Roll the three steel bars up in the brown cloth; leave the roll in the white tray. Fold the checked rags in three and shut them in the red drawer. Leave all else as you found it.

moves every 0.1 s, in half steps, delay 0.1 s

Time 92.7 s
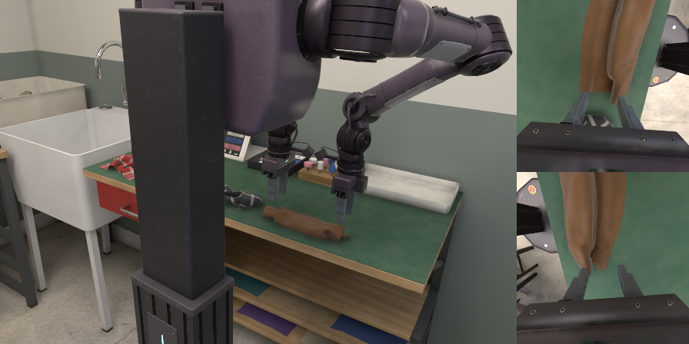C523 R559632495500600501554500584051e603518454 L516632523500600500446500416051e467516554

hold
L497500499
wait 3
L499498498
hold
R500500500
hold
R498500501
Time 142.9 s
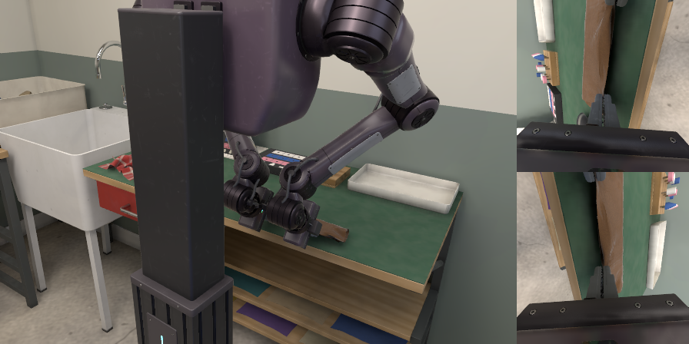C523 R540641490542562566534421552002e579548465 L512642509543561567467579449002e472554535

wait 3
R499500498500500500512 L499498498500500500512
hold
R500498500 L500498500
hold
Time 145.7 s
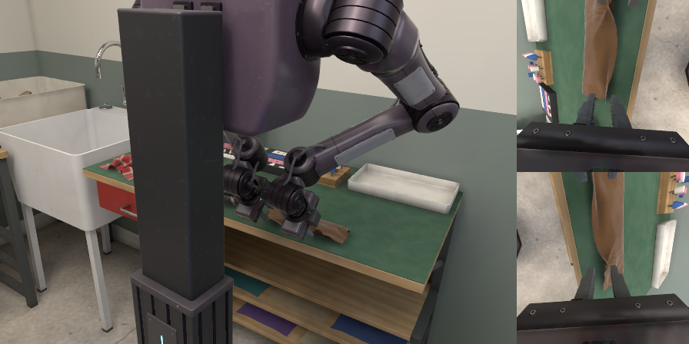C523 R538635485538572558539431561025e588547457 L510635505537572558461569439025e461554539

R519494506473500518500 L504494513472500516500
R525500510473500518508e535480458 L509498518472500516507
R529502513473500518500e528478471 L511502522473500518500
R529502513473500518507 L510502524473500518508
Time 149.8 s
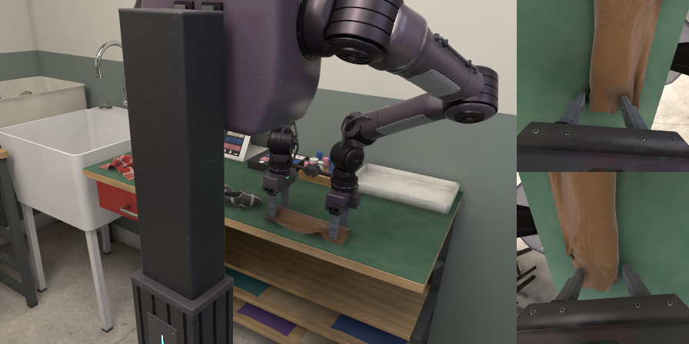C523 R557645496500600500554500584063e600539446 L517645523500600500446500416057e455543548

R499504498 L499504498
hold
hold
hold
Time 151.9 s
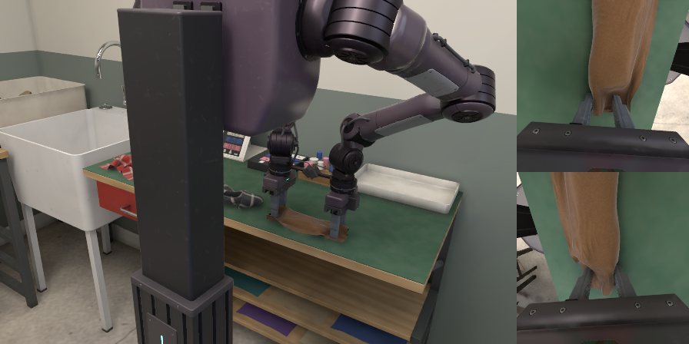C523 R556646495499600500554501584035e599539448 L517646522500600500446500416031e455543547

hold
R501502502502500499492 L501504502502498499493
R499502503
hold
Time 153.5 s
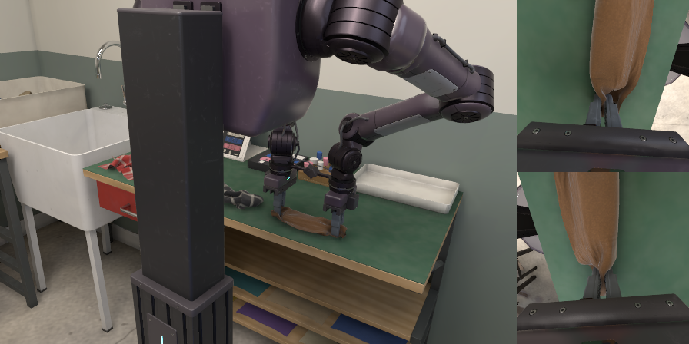C523 R556646496499600500554501584008e599539448 L518645522500600500446500416006e456543547

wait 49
R499502503
hold
hold
hold
R499500503 L498506501
R499498503 L499504498
R497496504 L499500498
R497492504 L499496498
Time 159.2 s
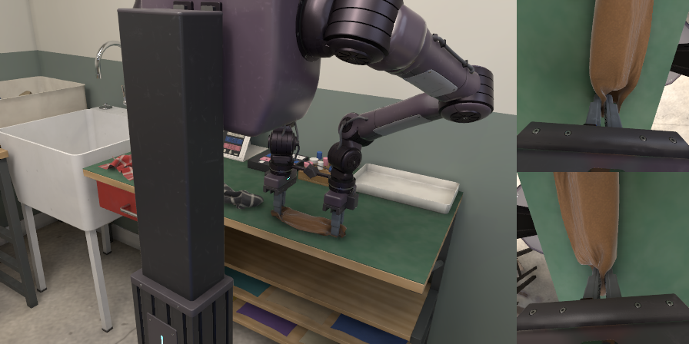C523 R556645496500600500554501584007e599539448 L518645522500600500446500416005e456543547

R496488502 L502494499
R496486500 L502490499
R496486500 L501486497
R496486500 L501486497
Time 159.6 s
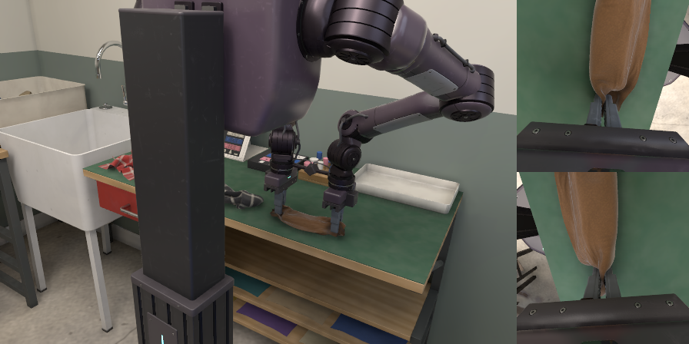C523 R555643497500600500554500584007e599539448 L518644522500600500446500416005e456543548

R497484499 L501484497
R498484501 L501482497
R498482501 L502482499
R498480501 L502480499
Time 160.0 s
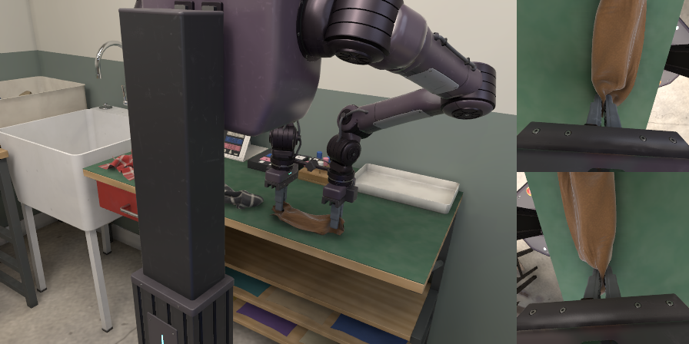C523 R555640497500600500554500584007e600538449 L519641522500600500446500416005e456542548

R498480501 L500478500
R499478503 L501478502
R500476504 L501476502
R502476504500500500495 L502474504
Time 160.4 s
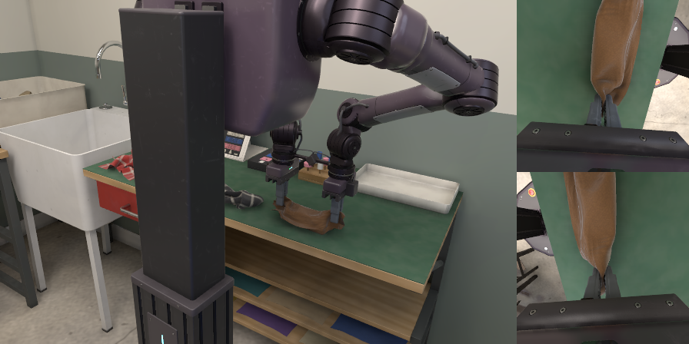C523 R555636498500600500554500584006e601536449 L519636522500600500446500416005e456540549

R504474504 L504472504e508482507
R504472507 L505470506
R504470509 L504470509
R504472509 L504470509e506478508
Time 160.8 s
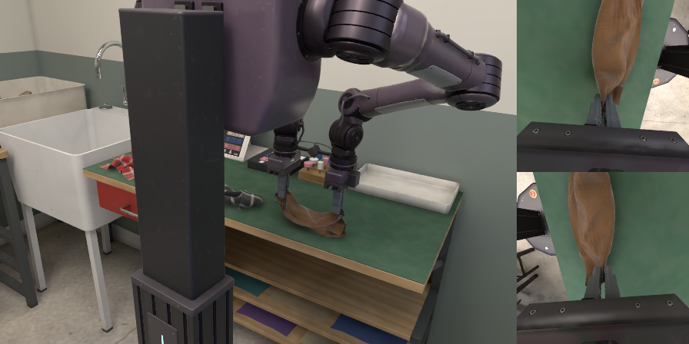C523 R556630500500600500554500584004e601533449 L520631523500600500446500416005e456537550

R504474509 L504472507e512470510
R505476506 L503474505e511472508
R504482503 L502480504e510476506
R501488502 L501486502e509482505
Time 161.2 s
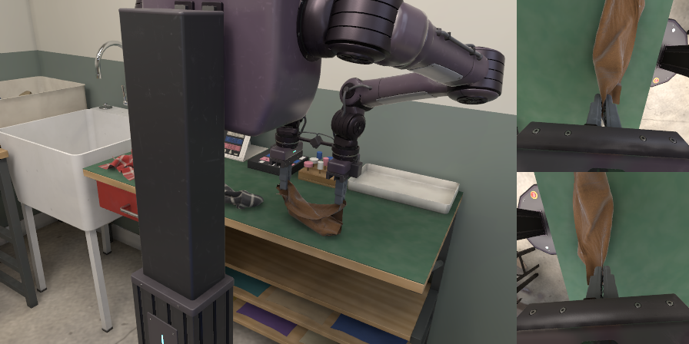C523 R557625502500600500554500584002e602531450 L521625525500600500446500416005e458532552

hold
hold
hold
R499498498
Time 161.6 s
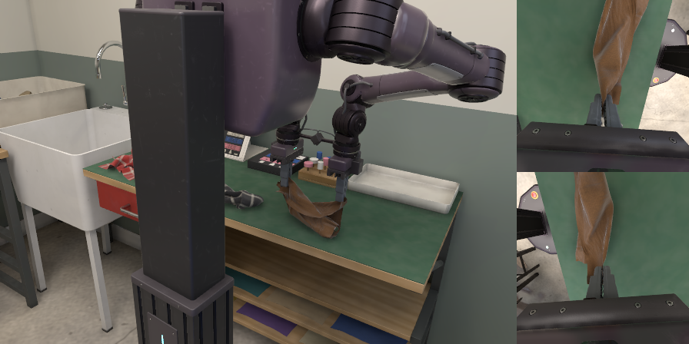C523 R557624502500600500554500584002e602530450 L522624526500600500446500416005e458529553

hold
hold
hold
hold
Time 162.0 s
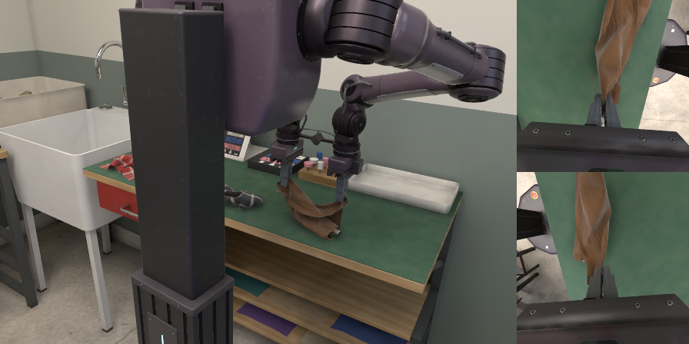C523 R557624502500600500554500584002e602530450 L522624526500600500446500416005e458529553

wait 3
R499500498 L497500499
R499502498 L496506500
R497506499 L495512503
R497510499 L492516506
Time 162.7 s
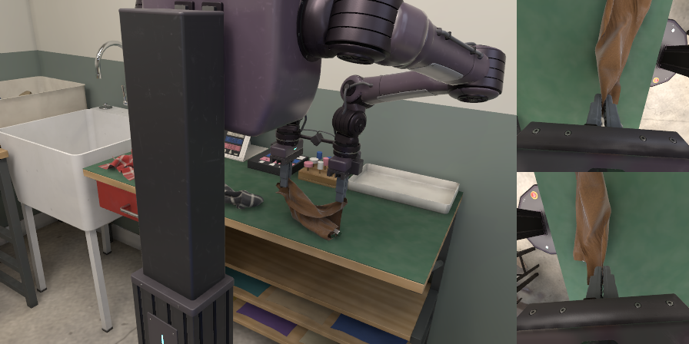C523 R557624502500600500554500584002e602530450 L521625526500600500446500416005e458530553

R497512499 L490522507
R495514498 L490526507
R495514498 L488528508
R497514499 L490526507
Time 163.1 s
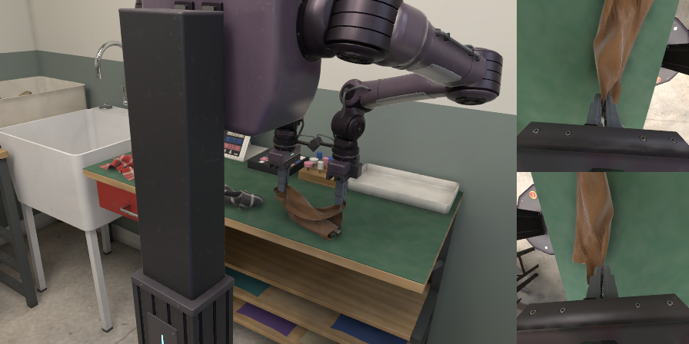C523 R557627503500600500554500584002e602532450 L520630528500600500446500416005e457532552

R498514501 L492526506
R498514501 L493526504
R498512501 L493524504
R498512501e495498509 L495522503
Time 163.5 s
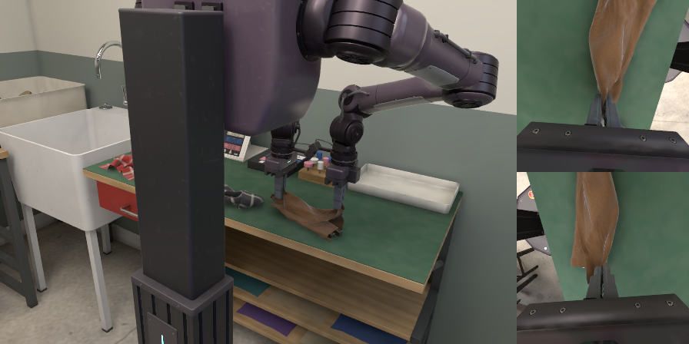C523 R556630503500600500554500584002e601533451 L518636529500600500446500416005e455534552

R496512502e495500509 L496522500
R497510504 L498522501
R498510501 L498518501
R500508500 L498514501
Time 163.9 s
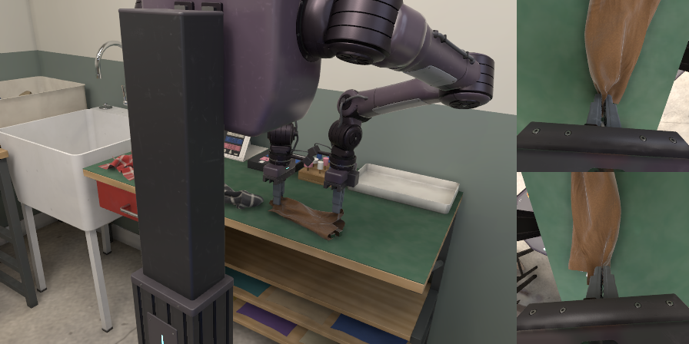C523 R556633504500600500554500584002e600534452 L517641530500600500446500416005e455536551

R500504500 L496512500
R499502498 L497508499
hold
R499500498
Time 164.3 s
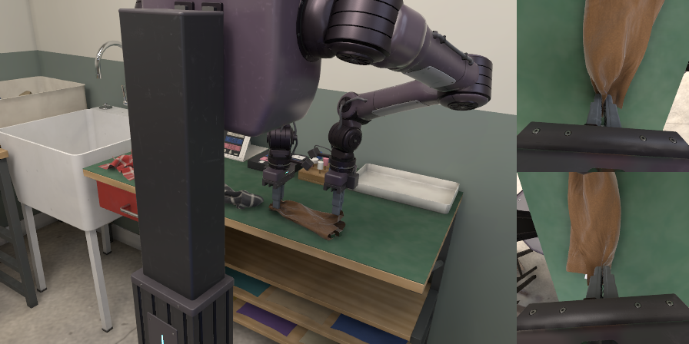C523 R556635504500600500554500584002e599535452 L517644531500600500446500416005e455538550

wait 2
L499498498500500500508
hold
L497500499500500500510
L497500499500500500506
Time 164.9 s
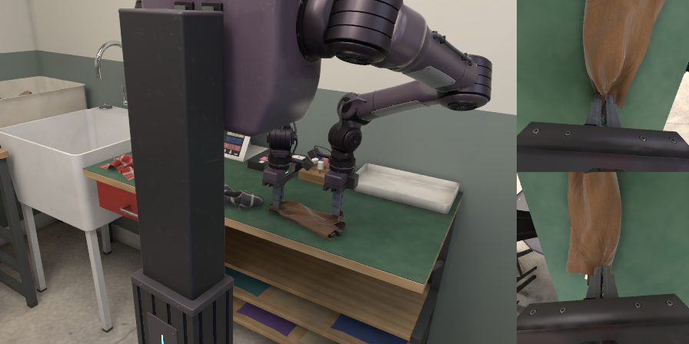C523 R556635504500600500554500584002e599535452 L517644531500600500446500416015e455538550

L499498498500500500505
L499496498
L497492499500500500512
L496486500
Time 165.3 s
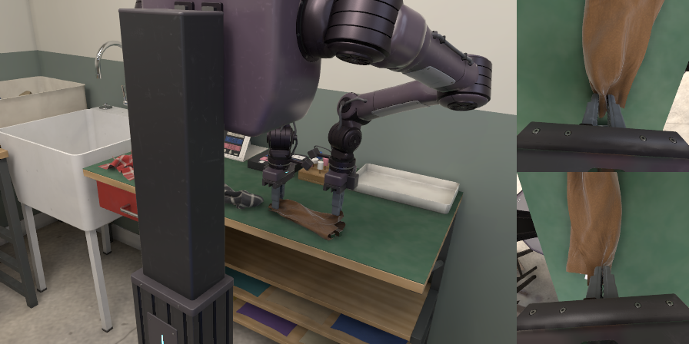C523 R556635504500600500554500584002e599535452 L517643531500600500446500416025e455537550

L495482498
L493476495e498484505
L491470491500500500503
L490468489
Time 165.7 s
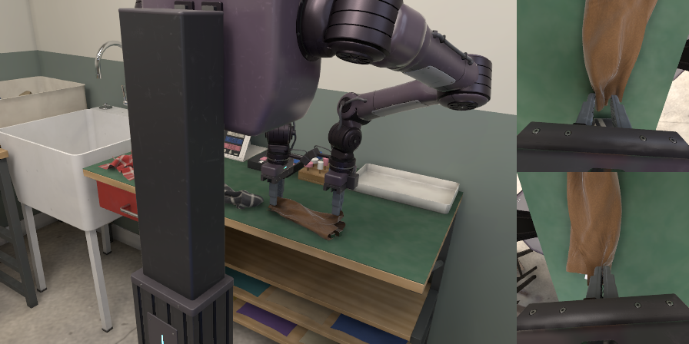C523 R556635504500600500554500584002e599535452 L516639530500600500446500416028e454535551

L488470488
L491476491
L495484494
L498492496
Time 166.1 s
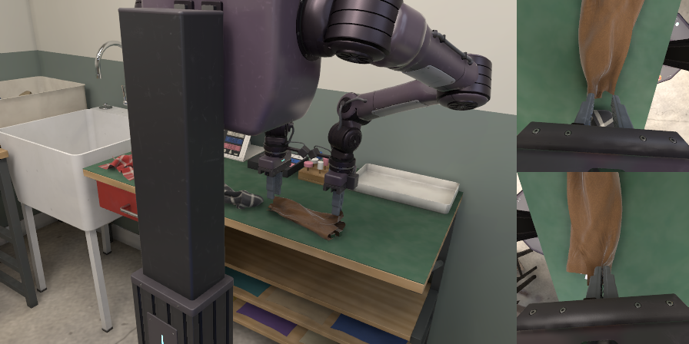C523 R556635504500600500554500584002e599534452 L514634528500600500446500416028e451533552

hold
hold
hold
L499502494
L497506490502500499497
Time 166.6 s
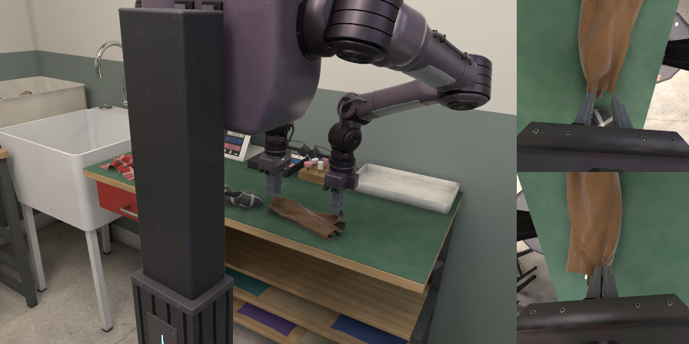C523 R556635504500600500554500584002e599534452 L514633528500600500446500416028e451532552

L497512486
L498516483
L498522483
L498526483
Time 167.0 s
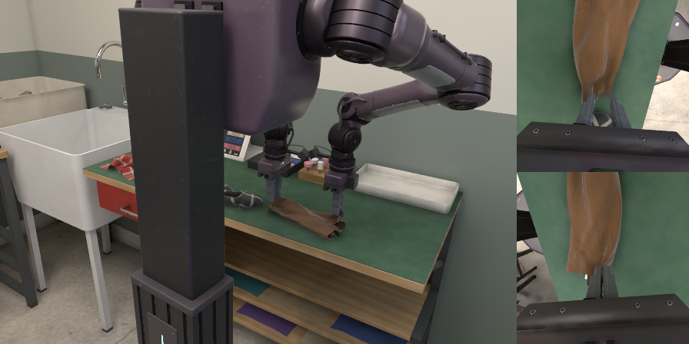C523 R556635504500600500554500584002e599534452 L513636526500600501446501416025e452534552

L498526487
L498526492
L497524495500500500497
L498520496
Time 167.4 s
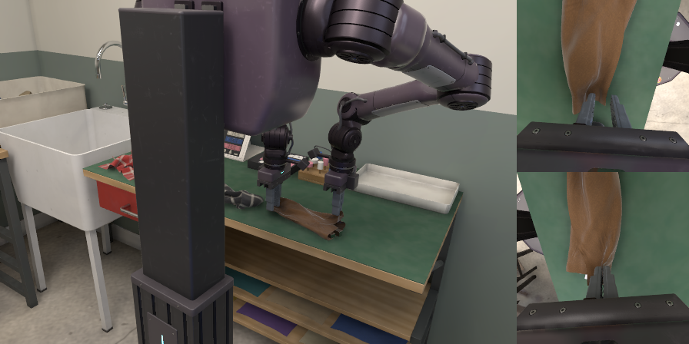C523 R556635504500600500554500584002e599534452 L513642523500600500446500416025e453538550

L499516498
L499512498
L499506498
L499504498
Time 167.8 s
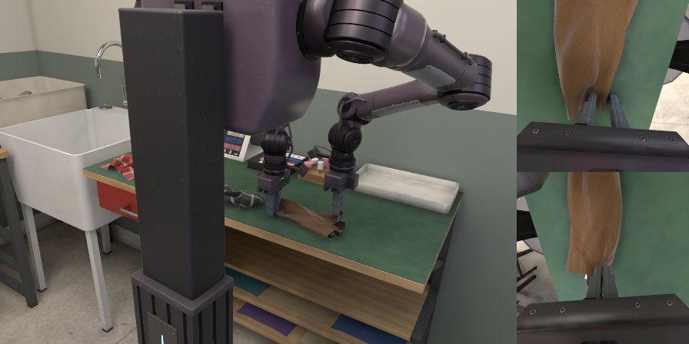C523 R556635504500600500554500584002e599534452 L513646523500600501446501416021e454539549

hold
hold
L499504498498500501496
hold
L500504500500500500492
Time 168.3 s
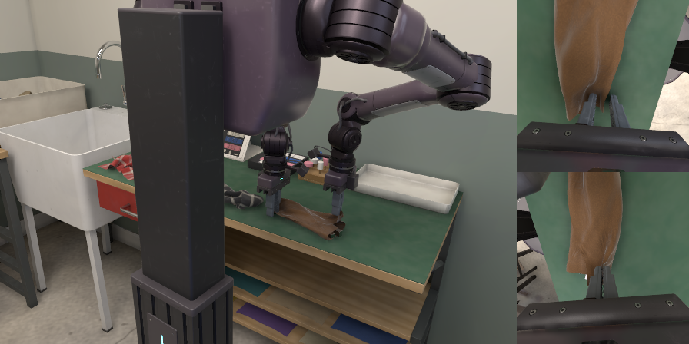C523 R556635504500600500554500584002e599534453 L513646523500600501446501416021e454539549

L500504500
L500504500498502501496
hold
L500504500498500501497
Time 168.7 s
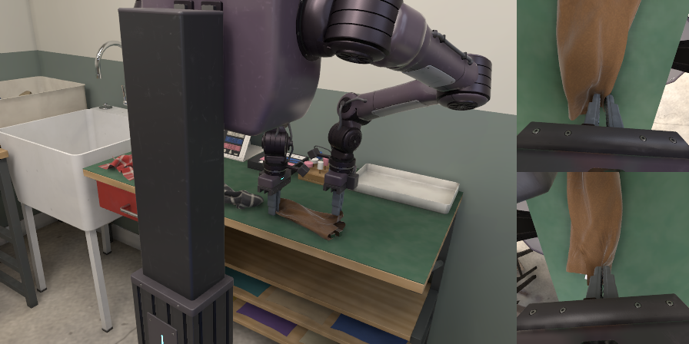C523 R556635504500600500554500584002e599535453 L514646524500600501446501416009e454539549

L501504502
L501504502
L502504504
hold
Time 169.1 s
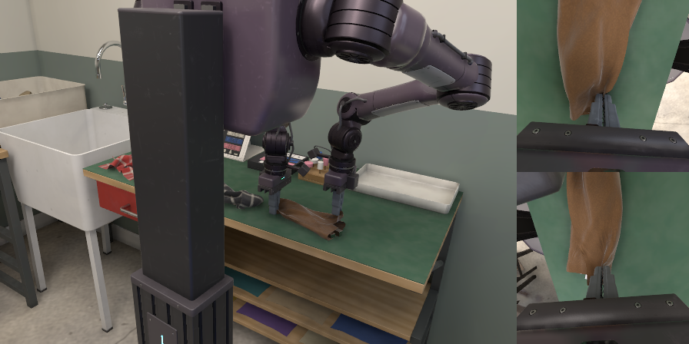C523 R556635504500600500554500584002e599534453 L514646524500600500446500416002e454539549

L503504505
hold
hold
hold
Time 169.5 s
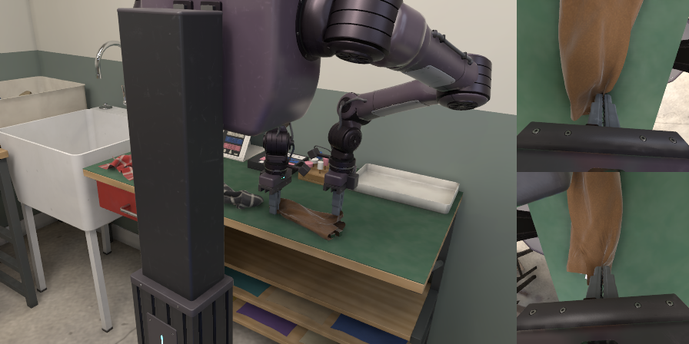C523 R556635504500600500554500584002e599534453 L514646525500600500446500416002e455539549

hold
R500498500 L502500504
R503496501 L502492504
R505494502 L504480504
R506492499 L504470504e504480509
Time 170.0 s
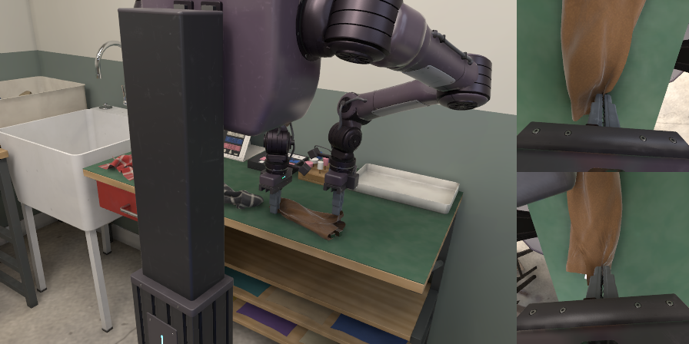C523 R557634505500600500554500584002e599534452 L515645525500600500446500416002e455538550

R508490498 L505462502
R511490499 L507458505
R513490503 L511460508
R514490506 L514464511
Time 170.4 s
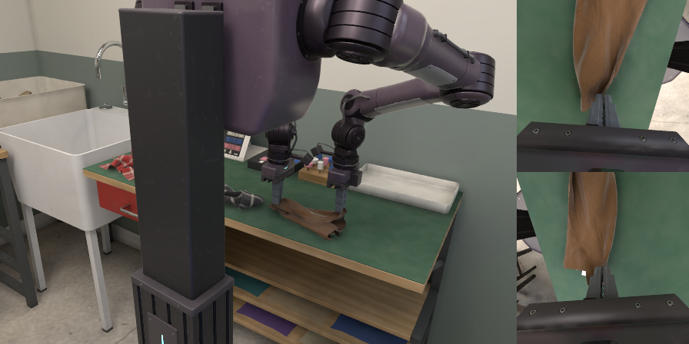C523 R559633505500600500554500584002e600533452 L516637527500600500446500416002e455535551

R517490507 L518466514
R521490507 L521468516
R522488509 L524470517
R522486509 L526470516
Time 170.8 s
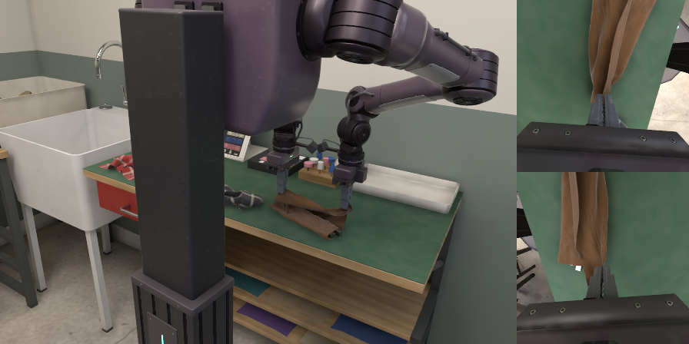C523 R563631507500600500554500584002e601532451 L520630530500600500446500416002e456531552

R524488508 L524472517
R527488509 L527472518
R527486509 L528474515
R529486508 L529478514
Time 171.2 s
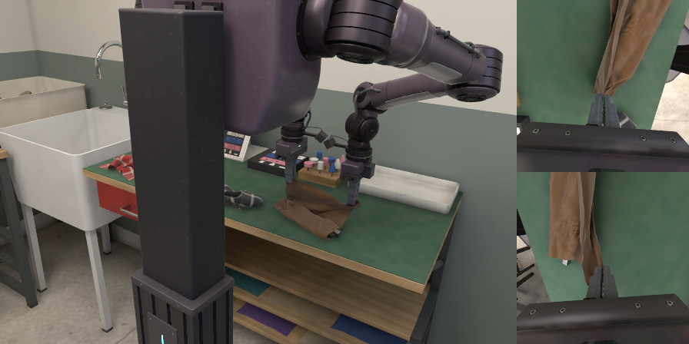C523 R568629509499600500554501584002e602530451 L526624534500600500446500416002e460528553

R535486507 L534480510e537476498
R537484506 L536482509e543468497
R538484506 L538484510e539478494
R540484505 L539486507
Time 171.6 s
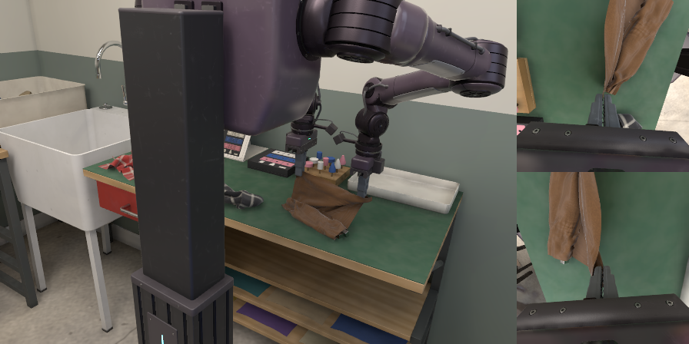C523 R576626511499600500554501584002e604527449 L535619538500600500446500416002e469523552

R538484506 L539488507
R538484506 L538486508
R538484506 L538486508
R538484506 L538486508
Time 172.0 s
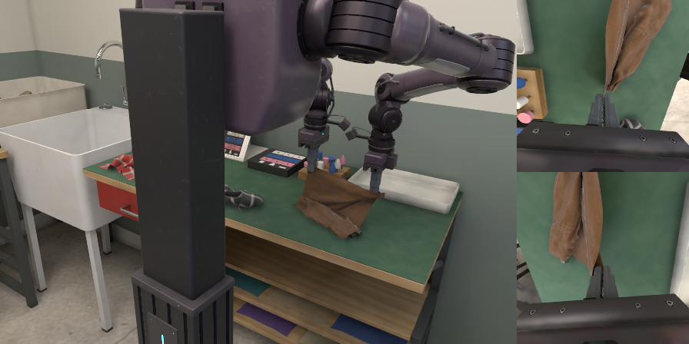C523 R583623513499600500554501584002e605525448 L543617540500600500446500416002e475522550

R538486506 L538486508
R537486506 L538486508
R534486506 L535488507
R529486504 L528488506
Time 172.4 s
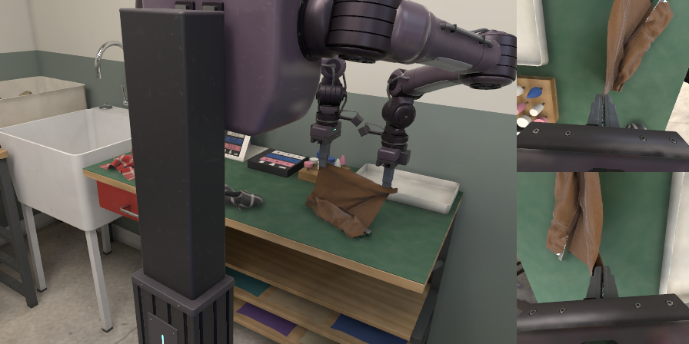C523 R592621514499600500554501584002e606523447 L552614542500600500446500416002e482521547

R519488502 L518492505
R512492501 L510494502
R504496500 L504496500
hold
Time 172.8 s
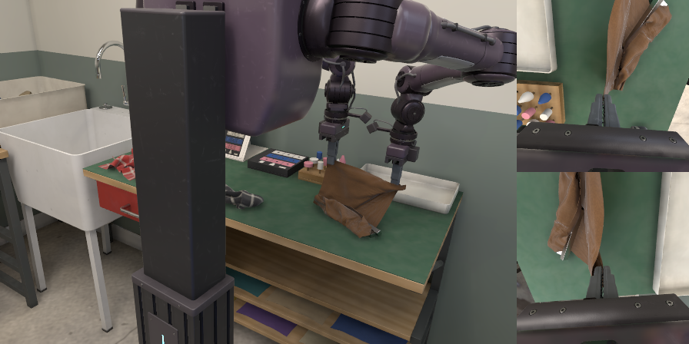C523 R597619515499600500554501584002e606522447 L557613543500600500446500416002e487520544

hold
hold
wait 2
L495500498
hold
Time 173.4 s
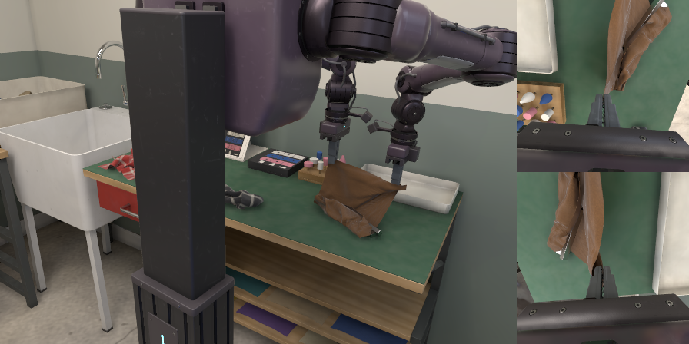C523 R597619515499600500554500584002e606522447 L557612543500600500446500416002e487520544

L495498498
hold
hold
R501492497 L499496498
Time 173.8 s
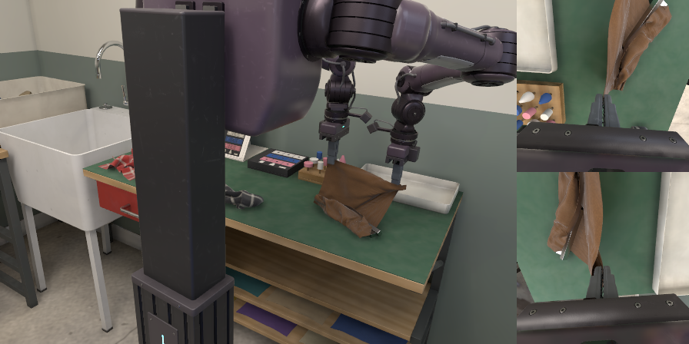C523 R597619515499600500554500584002e606522447 L557613543500600500446500416002e487520544

R504490496 L503492496
R508484494 L505486493e514488493
R509480491 L508482489e516480492
R513474489 L512476488e520476490
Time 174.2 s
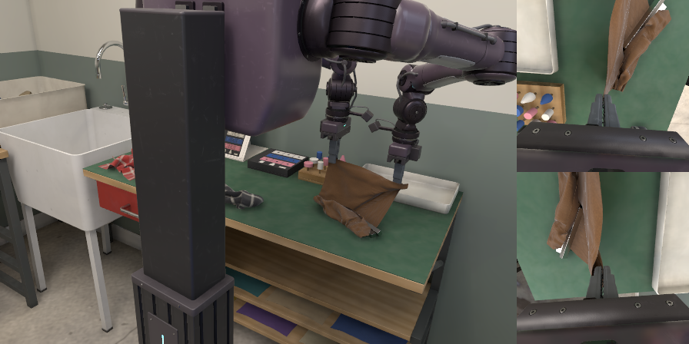C523 R598617515499600500554501584002e607521446 L558611543500600500446500416002e488518544

R516472488 L513474487e521474488
R516472488 L514474488e524470486
R513472489 L513474489e522468485
R511468490e504478496 L509472491e518468487
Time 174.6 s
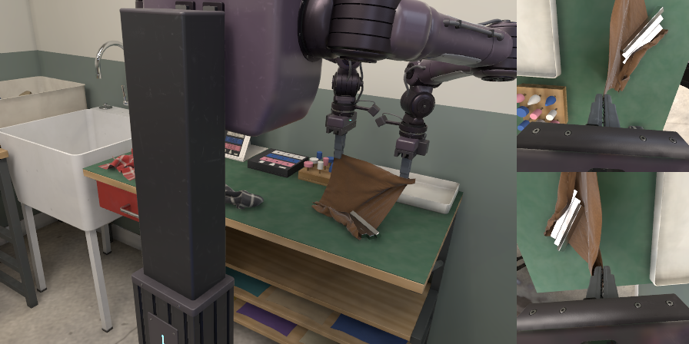C523 R602613512499600500554500584002e608519443 L561606540500600500446500416002e492512542

R509468491e504472498 L504470489e513466487
R505466491e503468501 L502470490e511468490
R503466492e502468499 L500470491
R503466492e501464502 L500468491
